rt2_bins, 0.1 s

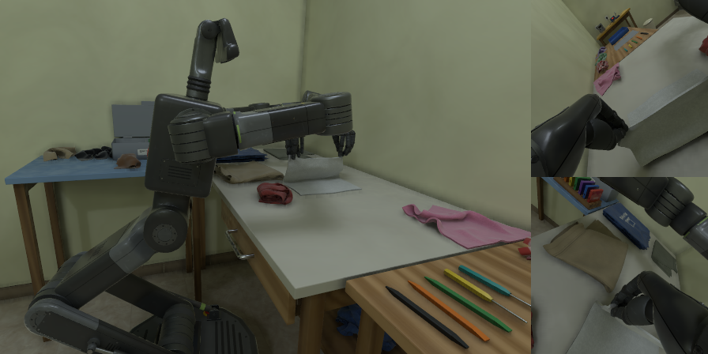R 400 189 922, 1 -4 -100, -23 97 -4, 0, tips 16 40 126, 22 54 126, 6 52 127, -11 43 120, -27 49 109. L 616 238 921, 3 -15 -99, -23 96 -15, 0, tips 14 -46 123, 22 -50 125, 4 -46 124, -13 -47 122, -28 -49 110. Base. Camera 105 -900 1139, 17 95 -26, 99 -17 4

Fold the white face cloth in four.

0 129 123 125 128 128 128 255 128 128 128 128 128 128 128 128 128 128 128 128 128 128 128 130 122 125 130 128 128 255 128 128 128 128 128 128 128 128 128 128 128 128 128 128 128 128 128 128
